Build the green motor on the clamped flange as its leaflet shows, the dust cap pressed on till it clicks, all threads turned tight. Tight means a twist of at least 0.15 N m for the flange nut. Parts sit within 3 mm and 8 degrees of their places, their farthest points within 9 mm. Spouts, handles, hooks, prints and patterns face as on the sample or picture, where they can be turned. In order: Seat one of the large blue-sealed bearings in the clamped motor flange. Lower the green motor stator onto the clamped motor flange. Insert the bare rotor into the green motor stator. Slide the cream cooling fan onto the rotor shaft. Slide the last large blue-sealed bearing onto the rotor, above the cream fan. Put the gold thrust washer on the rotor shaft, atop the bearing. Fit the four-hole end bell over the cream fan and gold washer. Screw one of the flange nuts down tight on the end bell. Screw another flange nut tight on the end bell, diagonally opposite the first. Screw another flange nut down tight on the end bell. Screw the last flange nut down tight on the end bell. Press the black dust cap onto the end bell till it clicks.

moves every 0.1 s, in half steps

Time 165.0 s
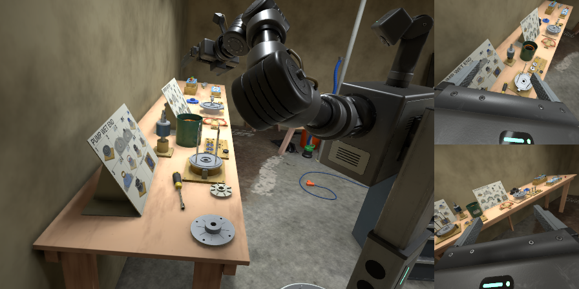C523 R669567602415507552552500585110e753608534 L490528461455550574589517543110e524520355

hold
R500494500 L500494500
R500482500e500482500 L500480500e500482500
R500462500e500464500 L500462500e500462500
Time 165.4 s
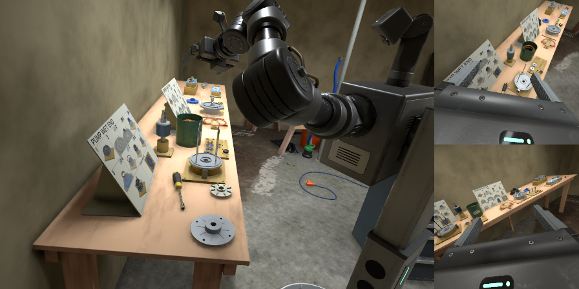C523 R669565602415507552552500585110e753607535 L490525461455550574589517543110e524519355

R500446500e500448502 L500446500e502448500
R500440498e503442505 L500442500e504442499
R500444500e503446504 L500444500e502446500
R500450500e500450500 L500448500e500450500
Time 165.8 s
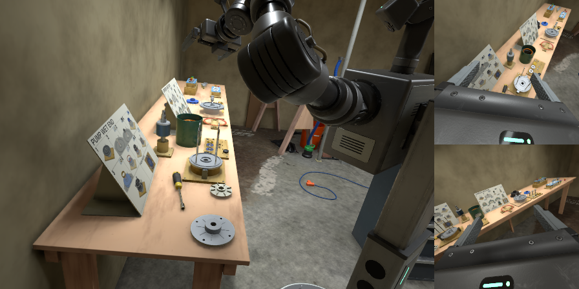C523 R669555602415507552552500585110e754597535 L490516461455550574589517543110e525508355

R500462500e496460493 L500462500e496460501
R500478500e496474491 L500478500e496476499
hold
hold
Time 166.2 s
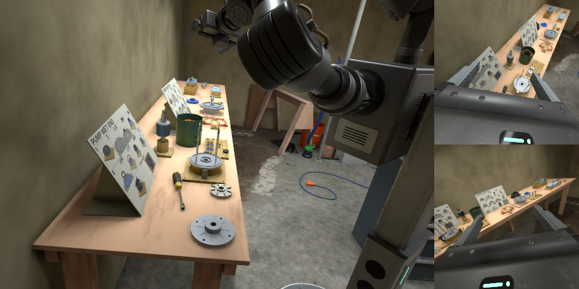C523 R669550602415507552552500585110e753591534 L490511461455550574589517543110e524503355

hold
hold
hold
B502500505
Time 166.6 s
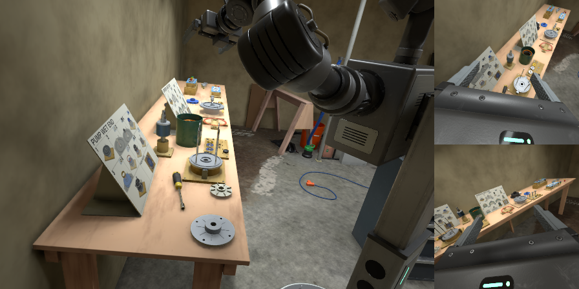C523 R669550602415507552552500585110e753591534 L490511461455550574589517543110e524503355

B507500515
B514500530
R495500503 L496502501 B521501544
R491502504 B527501556
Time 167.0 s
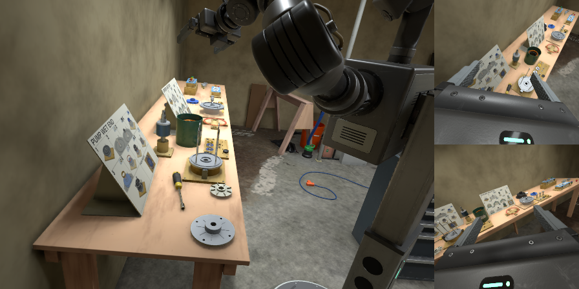C523 R656550607411507546546500589110e743591545 L487511453449550570585517549110e528503350

L496502501 B531502565
B534502571
R498498498 L499498496 B537503577
B539503579
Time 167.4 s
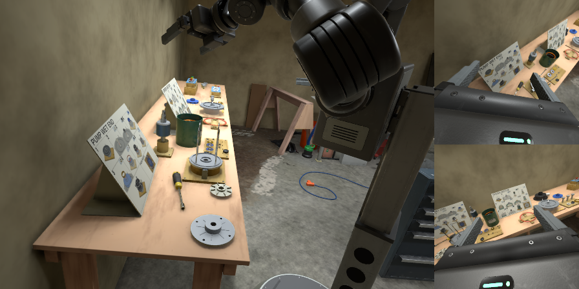C523 R607550616403507524524500597110e712591573 L478511427435550557572517567110e540503338

B539503580
B538503577
B535503573
B532502567
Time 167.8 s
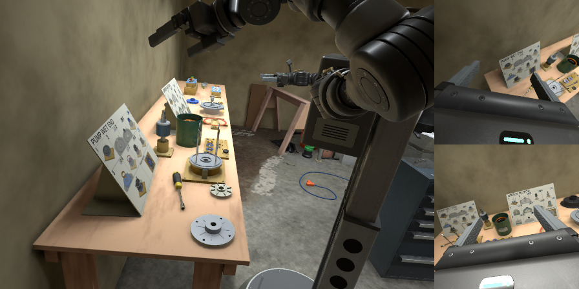C523 R565550615400507505505500600110e671591595 L476511404425550543557517580110e557503327

B528502558
L504500499 B523501547
R504500501 B517501536
L500500502 B511501521
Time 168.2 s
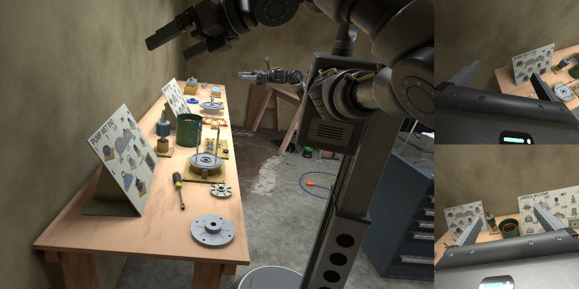C523 R535550608401507491491500600110e644591604 L477511388420550532546517587110e568503323

R507498503 L502498502 B505501510
R509498502 L503496504
R506498501
hold
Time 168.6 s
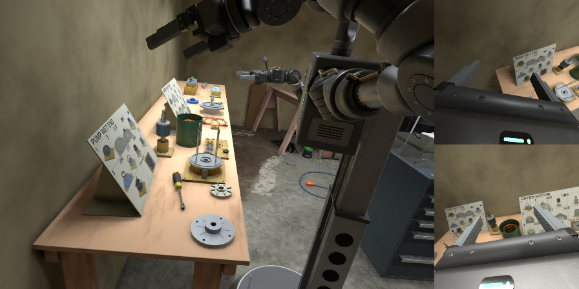C523 R533550608401507489489500599110e641591605 L477511386419550531544517588110e569503323

hold
L498502498
hold
hold
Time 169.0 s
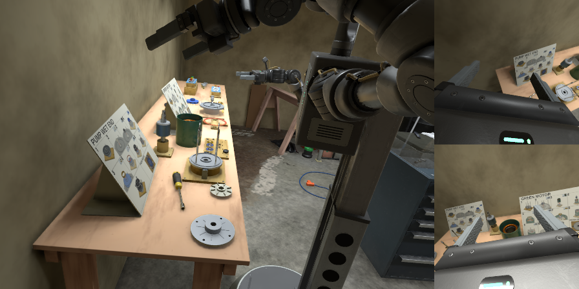C523 R533550608401507489489500599110e641591605 L477511386419550531544517588110e569503323

hold
hold
hold
R498504498500498500500 B500500500
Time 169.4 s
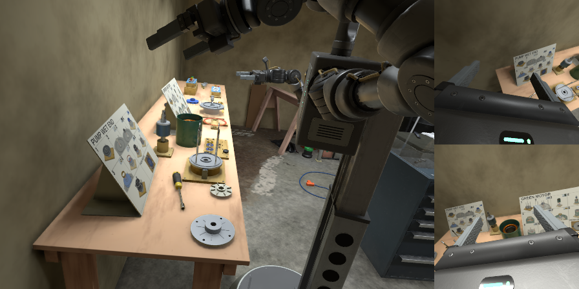C523 R533550608401507489489500599110e641591605 L477511386419550531544517588110e569503323

R493518487504490497500
R486536474505482495460
R478556462508474490460
R472568455508470490460
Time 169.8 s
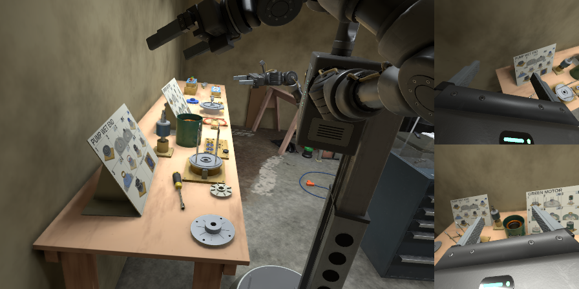C523 R530557602403511477477497597096e640592605 L477511386419550531544517588110e569503323

R469576449510466488460
R469582447512464487467
R468584445514460487500
R470586443512460487500
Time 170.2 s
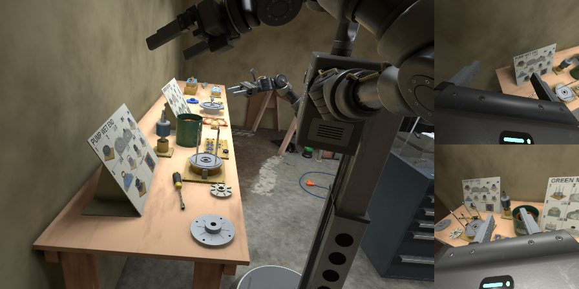C523 R523572593413521456454493589056e635591607 L477511386419550531544517588110e569503323

R470586445512460487500
R470588445511460485500e441488522
R471586447513460485500e431486521
R472586445513460485500e424484520
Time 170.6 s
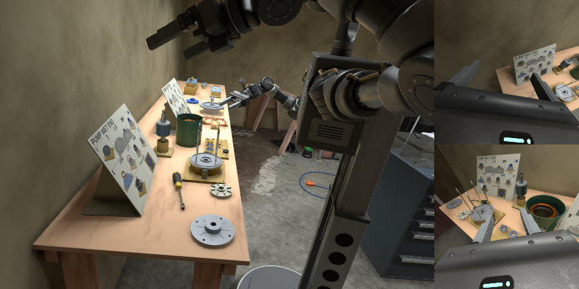C523 R518589582429532437432492573056e625588612 L477511386419550531544517588110e569503323

R473584446514462487500e428472525
R473584446512462487500e421472523
R473582450512462487500e416468519
R476580452512462487500e409468515
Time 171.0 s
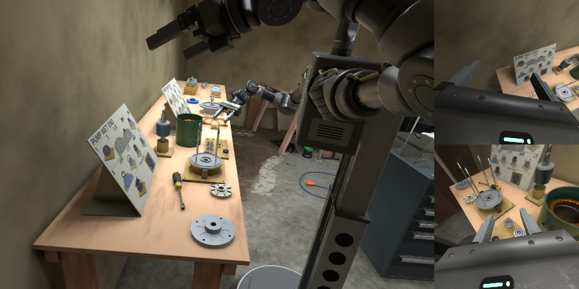C523 R513603573447541426417493556056e610584616 L477511386419550531544517588110e569503323

R476578454512466487500e412468508
R476578454510470488500e410472500
R477572456510468488500e405468493
R482566461510468490500e399468488
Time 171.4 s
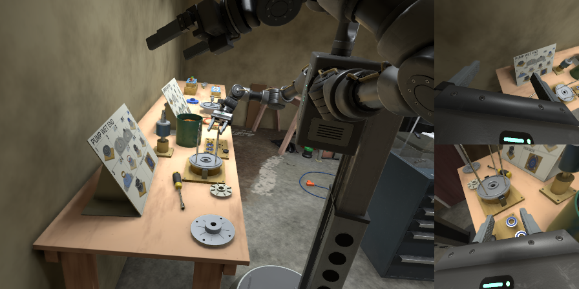C523 R507618564470550419406497534056e593578617 L477511386419550531544517588110e569503323

R486552472511472492500e414466487
R490540480507480492500e436472489
R496522489e465480497
R499510494502496498500e486486501
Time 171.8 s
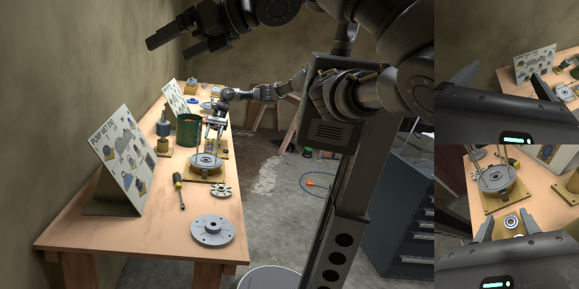C523 R505625560481554418403500522056e579573615 L477511386419550531544517588110e569503323

Re497490505
hold
hold
hold
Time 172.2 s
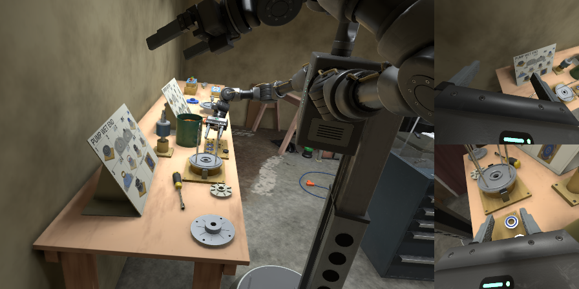C523 R506625560482554418402500522056e579571615 L477511386419550531544517588110e569503323

R496518493
R493538487
R493550485502498500500
R494548489
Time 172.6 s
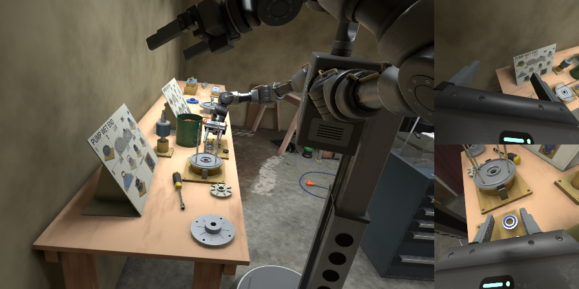C523 R504632558482555418402500521056e577574613 L477511386419550531544517588110e569503323

R497542495
R499536496
R502522500
hold
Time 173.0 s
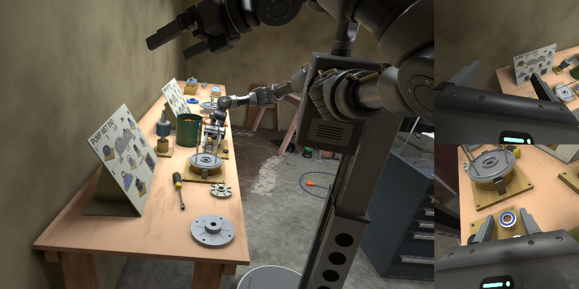C523 R504638558482555418402500521056e575576611 L477511386419550531544517588110e569503323

hold
R500500500500500500473
hold
hold
hold
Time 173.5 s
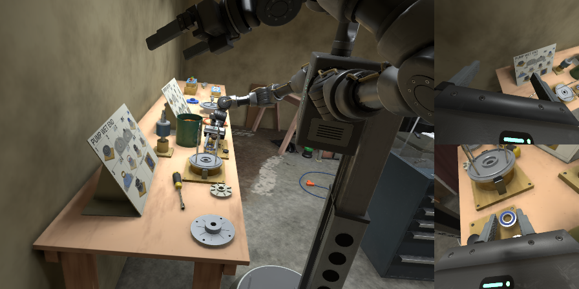C523 R504638558482555418402500521040e575576611 L477511386419550531544517588110e569503323

hold
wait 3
R500480500
R500458500
R500434498500494502500
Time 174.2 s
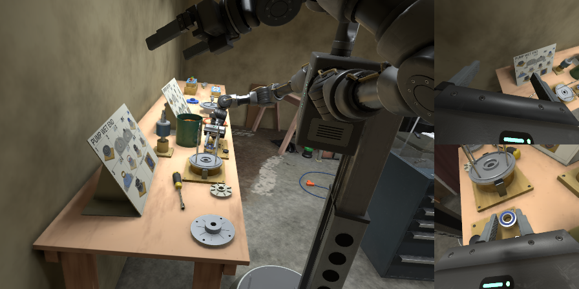C523 R504636558482555418402500521039e575575612 L477511386419550531544517588110e569503323

R500420492500490500500e492452522
R498408480500486500500
R498406470500484500500e474446514
R493424455500484500500e465458501
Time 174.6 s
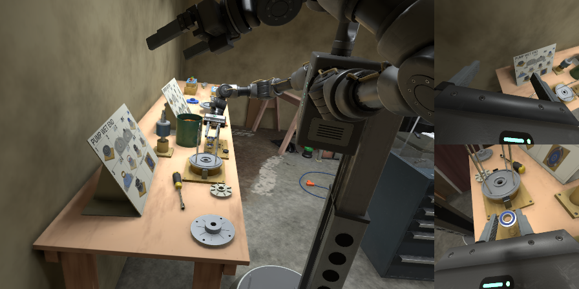C523 R504619555488555417401500514039e573566615 L477511386419550531544517588110e569503323

R491452445498486500500e461472492
R489490437498488498500e458496476
R489522439500488500500
R490548441500488500500
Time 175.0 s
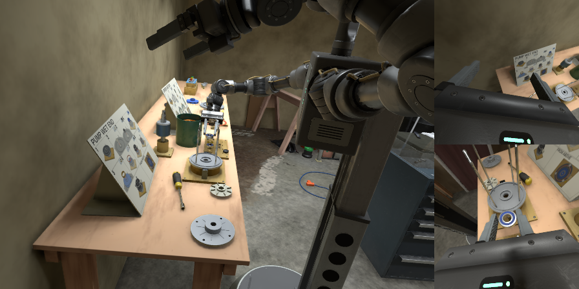C523 R502614544496555416400500505039e566564612 L477511386419550531544517588110e569503323

R493558444500488500500
R496544442
R498522441
R502508449
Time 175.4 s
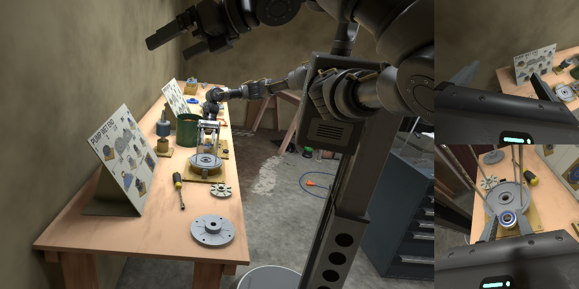C523 R500623533501555416400500500039e560568605 L477511386419550531544517588110e569503323

R502502463
R502500479
hold
R500500498
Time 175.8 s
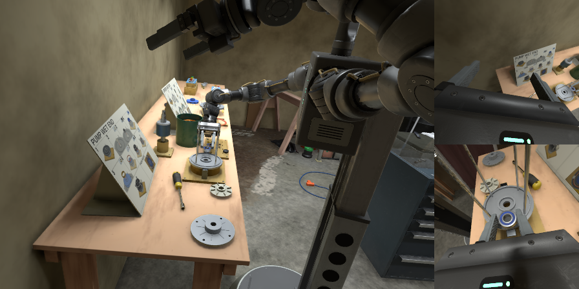C523 R501623528500555416400500500039e559570603 L477511386419550531544517588110e569503323

hold
hold
hold
R501500484
R501502465
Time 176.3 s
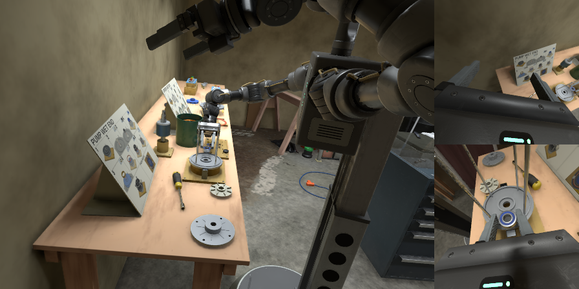C523 R501623527500555416400500500039e559570603 L477511386419550531544517588110e569503323

R501504445
R501504438
R500504443
R501504457
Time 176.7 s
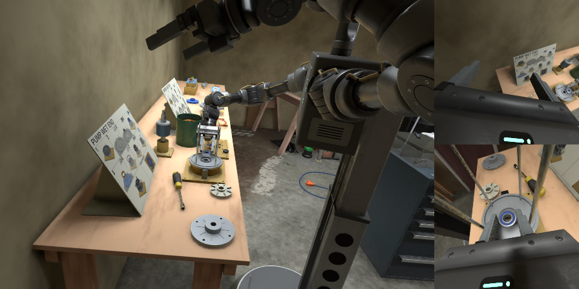C523 R501624517500555416400500500039e557574599 L477511386419550531544517588110e569503323

R500508471
R501514485502500500500
R501518496
R500520500504500499500
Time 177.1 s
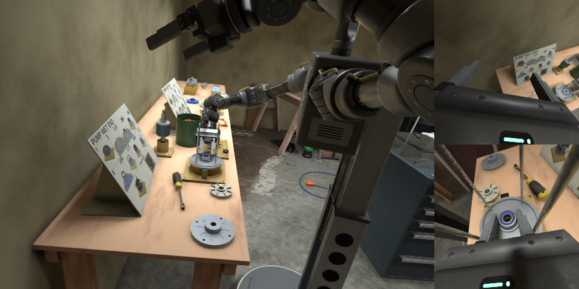C523 R501626513500556417400500500039e556575596 L477511386419550531544517588110e569503323

R500522502504498499500
R500526502506500499500
R500534502508500498500
R500540502
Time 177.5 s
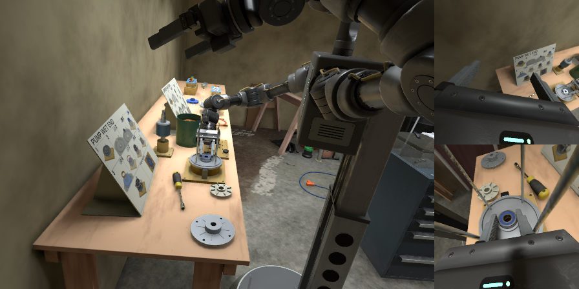C523 R501627513501556417400500499039e555575596 L478511386419550531544517588110e569503323

R500542502
hold
hold
R501542504509502496500
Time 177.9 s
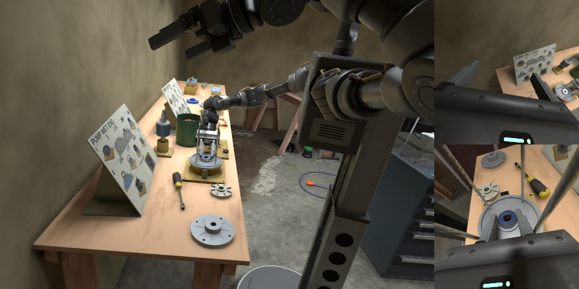C523 R501628512501555417400500499039e555575595 L478511386419549531544517588110e569503323

R501548504511502496500
hold
hold
hold
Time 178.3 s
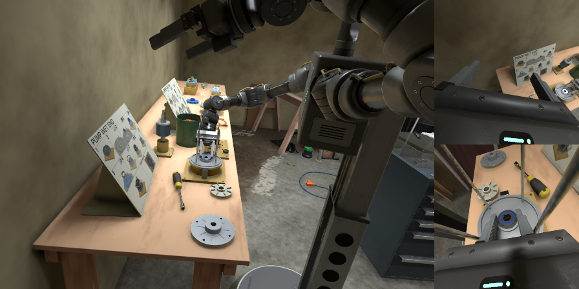C523 R501628512501556417400500499039e555575595 L479510386419549531544517588110e569503323

hold
R500524502505502497500
R500506502500502500510
R500502502500502500505
hold
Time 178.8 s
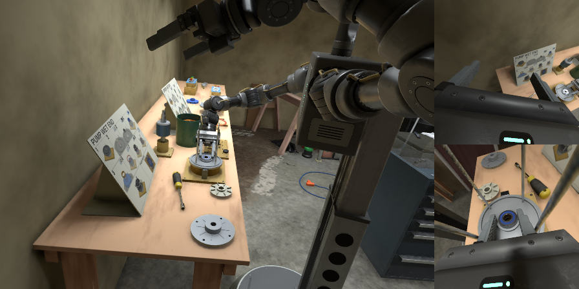C523 R501628513501555416400500499049e556576596 L477511386419550531544517588110e569503323

R498502500502500500500
hold
hold
hold
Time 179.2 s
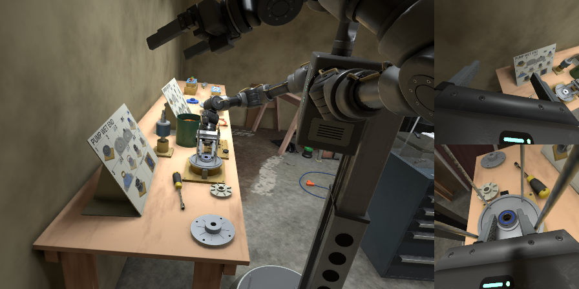C523 R501628513501555417400500499044e556576596 L477511386419550531544517588110e569503323

hold
hold
hold
R500490508
R500478520
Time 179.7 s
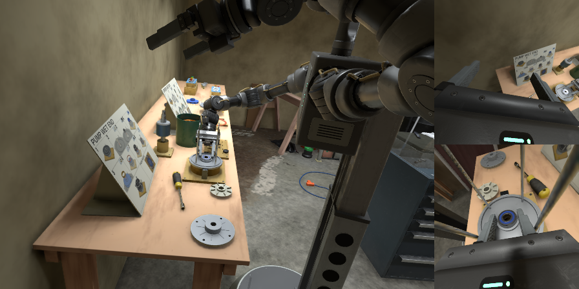C523 R501628513501555417400500499044e556576596 L477511386419550531544517588110e569503323

R498470541
R500472559
R498472580504500501500
R494470591509500502514
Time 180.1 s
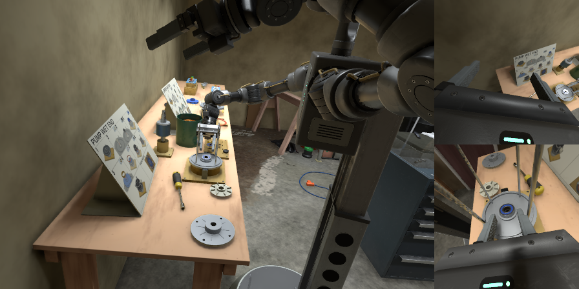C523 R501622523500556417400500499044e558571602 L477511386419550531544517588110e569503323

R489470594519502504500
R484468591530502506500
R479466588537502509500
R479464588539502510500e494420530
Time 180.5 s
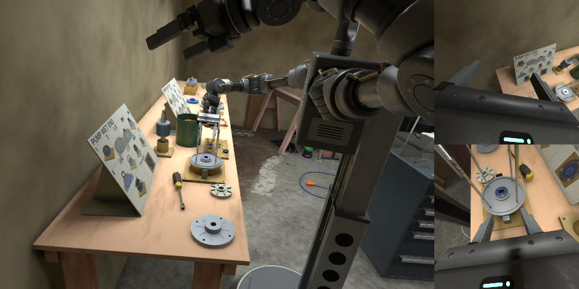C523 R499617538498566425400497500058e559559609 L477511386419550531544517588110e569503323

R480466590541502510500e494410528
R478464592541502510500e495406524
R479464594541502510500e493408518
R478464599543502509500e492408512
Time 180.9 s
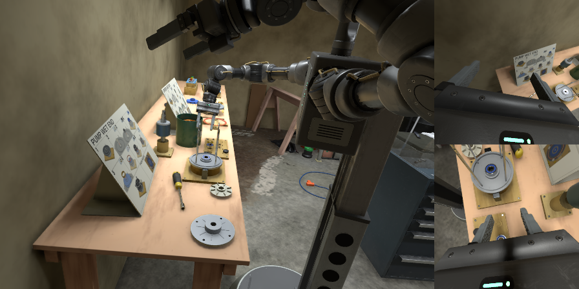C523 R494610558492585447401490500058e558543613 L477511386419550531544517588110e569503323

R476468601543502509500e493412508
R476470601541502510500e498424502
R476476603541502510500e498434502
R478480601541502510500e500442500
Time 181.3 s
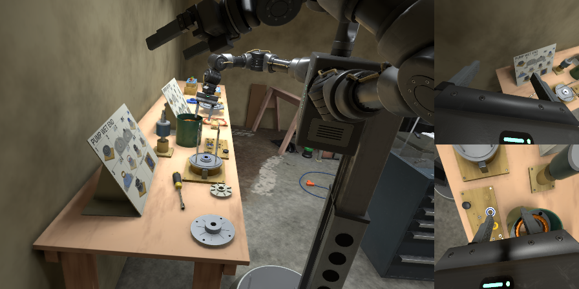C523 R490604577485595472401484498058e558528615 L477511386419550531544517588110e569503323

R479486594539502508500e497444495
R481490584534502507500e497458495
R483490567528502506500e497472495
R490494549522502506500e500486498
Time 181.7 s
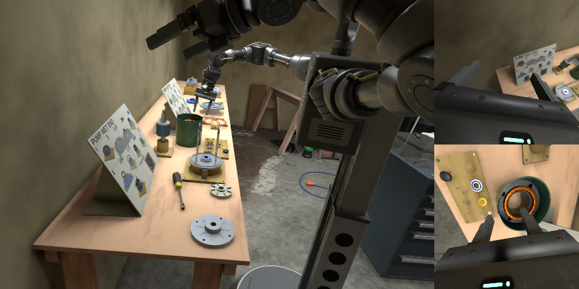C523 R487602593481598494402480495058e557520614 L477511386419550531544517588110e569503323

R494498528
R499498513
hold
hold
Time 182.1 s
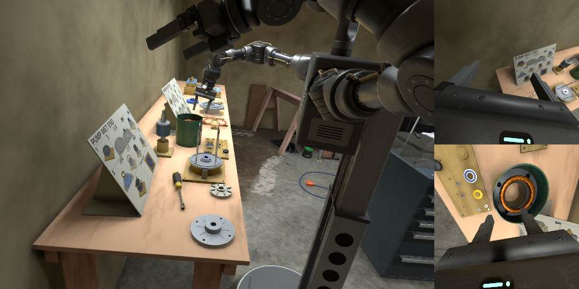C523 R486601597479598499402479494058e557519614 L477511386419550531544517588110e569503323

hold
R500520490
R501538484500498500500
R503558483
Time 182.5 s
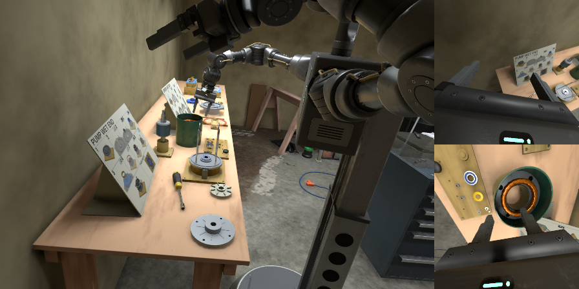C523 R486606595479598499402479494058e557521613 L477511386419550531544517588110e569503323

R500562492
R502568498
R500566500
R500564500
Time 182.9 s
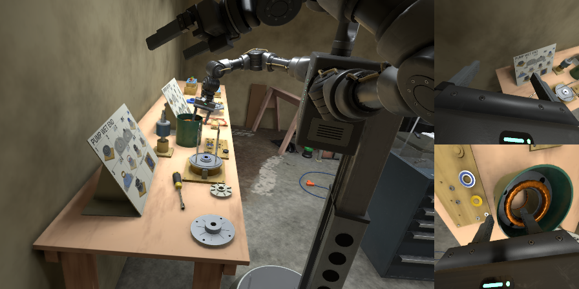C523 R486618594479598499402479493058e555528613 L477511386419550531544517588110e569503323

R500562500
R500554500
R500542500
R500522500
